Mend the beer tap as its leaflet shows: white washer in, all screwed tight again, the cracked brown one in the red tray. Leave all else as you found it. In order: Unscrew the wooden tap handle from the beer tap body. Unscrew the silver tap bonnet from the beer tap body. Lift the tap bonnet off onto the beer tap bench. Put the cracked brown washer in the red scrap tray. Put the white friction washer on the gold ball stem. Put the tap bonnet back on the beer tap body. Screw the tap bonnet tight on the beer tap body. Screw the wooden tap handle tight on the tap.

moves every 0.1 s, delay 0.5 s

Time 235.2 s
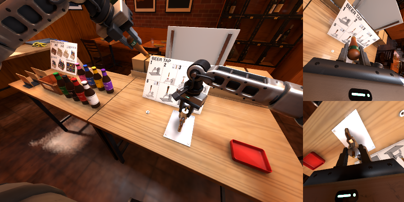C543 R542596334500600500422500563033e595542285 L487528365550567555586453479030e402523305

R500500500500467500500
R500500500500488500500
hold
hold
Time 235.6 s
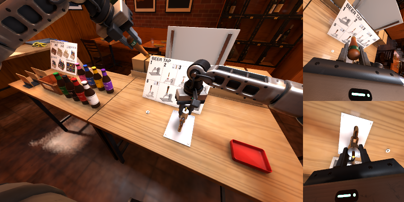C543 R542596334500600500401500485033e595541285 L487528365550567555586453479030e402523305

R500500500500500500513
hold
hold
hold
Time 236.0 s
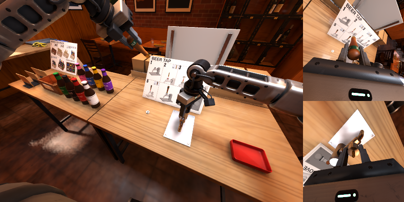C543 R542595334500600500420500439033e595540286 L487528365550567555586453479030e402523305

R500500500500504500500
R500500500500523500500
R500500500500543500500
R500500500500554500500
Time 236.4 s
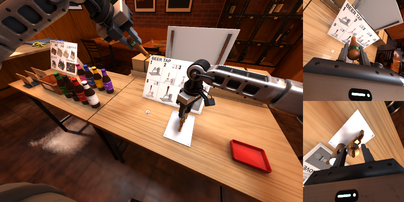C543 R542595334500600500421500439046e595540286 L487528365550567555586453479030e402523305

R500500500500556500500
R500500499500557500500
R500500499500557500500
R500500500500557500500
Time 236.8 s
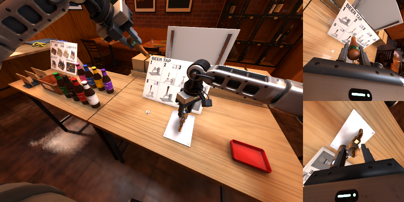C543 R542595334500600500409500459046e595540285 L487528365550567555586453479030e402523305

R500500500500556500500
R500500500500556500500
R500500500500557500500
R500500500500557500500
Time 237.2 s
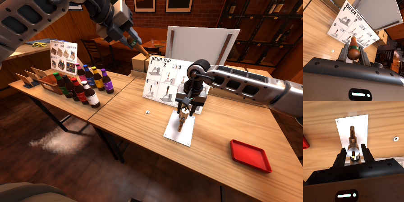C543 R542595334500600500408500539046e595541285 L487528365550567555586453479030e402523305

R500500500500556500500
R500500500500556500500
R500500500501557500500
R500500500501557500500
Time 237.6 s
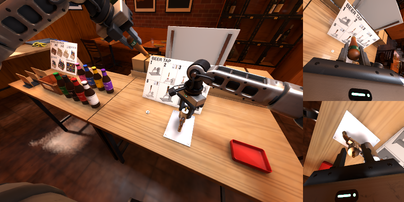C543 R542595334500600500467500594046e595542285 L487528365550567555586453479030e402523305

R500500500500556500500
R500500500500556500500
R500500500500557500500
R500500500500557500500
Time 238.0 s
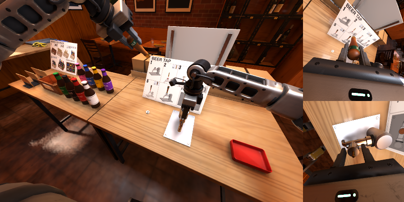C543 R542596334500600500547500588046e595544285 L487528365550567555586453479030e402523305

R500500500500556500500
R500500500500556500500
R500500500500556500500
R500500500500557500500
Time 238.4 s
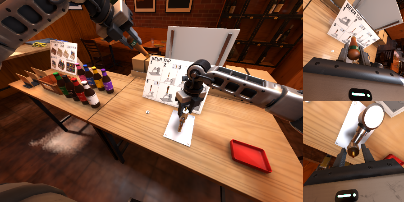C543 R542595334500600500597500524046e595545285 L487528365550567555586453479030e402523305

R500500500500557500500
R500500500500556500500
R500500500500556500500
R500500500500557500500
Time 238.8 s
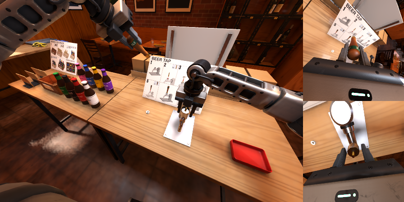C543 R542595334500600500583500445046e594547285 L487528365550567555586453479030e402523305

R500500500500553500500
R500500500500533500500
R500500500500512500500
R500500500500502500500
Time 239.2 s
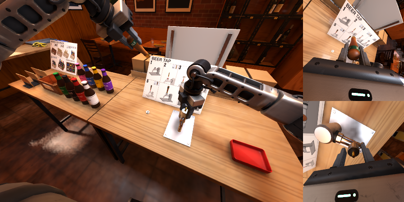C543 R542595334500600500515500401046e594549285 L487528365550567555586453479030e402523305

hold
R500500500500500500460
R500500500500500500460
R500500500500500500467
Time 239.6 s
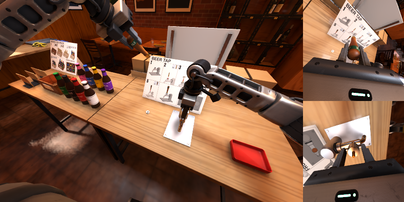C543 R542595334500600500456500410046e593551285 L487528365550567555586453479030e402523305

hold
R500500500500496500500
R500500500500477500500
R500500500500456500500
